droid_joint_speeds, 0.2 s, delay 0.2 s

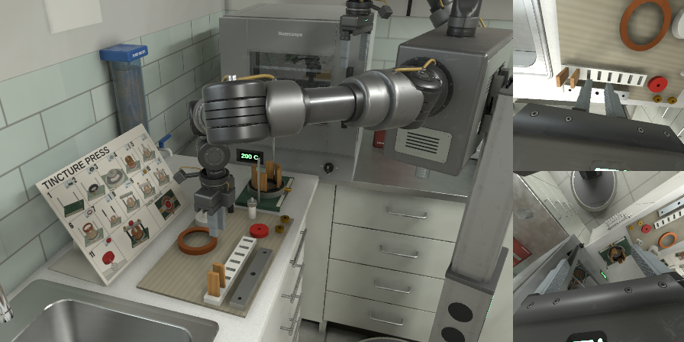R joints 140 7 -88 119 -67 47 -147, 316 -21 1386, 0 0 -100, 0 100 0, 110. L joints 108 68 -126 114 -70 -2 -36, 405 473 1058, 0 0 -100, 19 -98 0, 23. Torso joints 909. Base. Camera -175 1094 1650, 53 -71 -46, -80 -60 0

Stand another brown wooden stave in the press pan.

[-0.01, 0.01, -0.01, -0.01, 0.00, 0.00, -0.02, 0.00, -0.11, 0.23, -0.04, -0.07, 0.07, -0.14, -0.13, 0.79, 0.000, 0.000, 0.000, 0.00]
